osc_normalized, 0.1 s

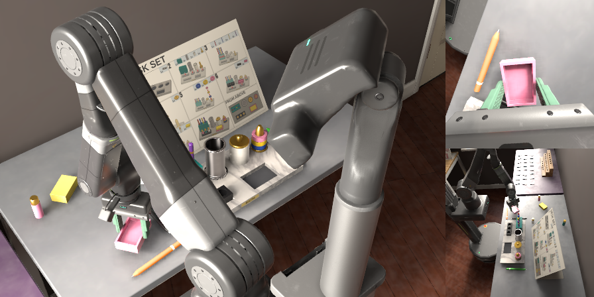R 432 4 854, 0 0 -100, 81 58 0, 57. Base. Camera -417 381 1926, 59 -45 -67, -62 -78 -2

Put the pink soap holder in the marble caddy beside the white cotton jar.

[-0.071, -0.094, 0.082, -0.001, -0.001, -0.046, 0.14, 0.000, 0.000, 0.000]
